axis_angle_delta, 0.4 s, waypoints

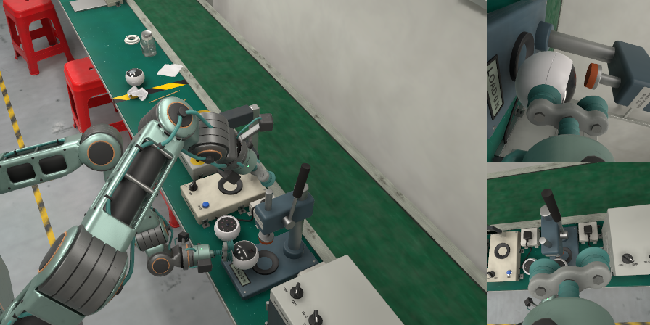R 670 -131 496, 61 9 -79, 16 -99 1, 40. L 659 -17 107, 96 -27 -6, 6 -2 100, 0. Camera 310 -742 1192, 34 64 -69, 89 -46 1

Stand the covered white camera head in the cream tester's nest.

right position: 0.0 0.0 0.0
left position: 2.6 12.9 3.9; rotation: -0.15 -0.50 0.85 4.0
